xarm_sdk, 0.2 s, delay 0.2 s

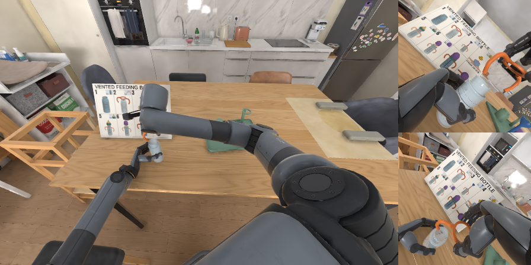R 603 -107 205, 0 -1 -100, 99 -13 0, 51, tips 17 11 123, 26 78 125, 6 79 125, -14 42 56. L 605 -79 67, 2 -99 -12, -100 -2 0, 47, tips 17 -13 124, 26 -76 125, 6 -77 124, -15 -79 121. Head -30 45. Camera 121 -40 618, 62 -35 -70, -50 -87 0
right.set_servo_cartesian([602.9, -106.6, 205.4, 179.7, 0.3, 82.3])
right.set_gripper_position(454)
right.move_thumb(16.7, 10.9, 123.5)
right.move_index(26.4, 78.5, 125.0)
right.move_middle(5.6, 78.9, 124.6)
right.move_ring(-13.5, 42.3, 56.3)
left.set_servo_cartesian([604.8, -78.8, 67.4, -178.2, -83.1, -90.8])
left.set_gripper_position(416)
left.move_thumb(17.1, -13.2, 123.6)
left.move_index(26.2, -76.2, 124.7)
left.move_middle(5.6, -77.1, 124.5)
left.move_ring(-15.4, -78.5, 121.3)
head.move(-29.8, 44.7)

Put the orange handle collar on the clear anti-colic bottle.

right.set_servo_cartesian([600.1, -80.2, 183.8, 179.6, 0.0, 83.7])
right.set_gripper_position(321)
right.move_thumb(17.7, 22.4, 122.5)
right.move_index(25.5, 72.6, 124.4)
right.move_middle(5.6, 72.8, 123.6)
right.move_ring(-13.4, 42.4, 56.3)
left.set_servo_cartesian([604.8, -79.1, 67.2, -178.4, -83.1, -90.6])
left.set_gripper_position(283)
left.move_thumb(18.0, -30.1, 121.6)
left.move_index(25.3, -66.8, 123.4)
left.move_middle(5.6, -72.1, 123.3)
left.move_ring(-15.4, -76.5, 121.1)
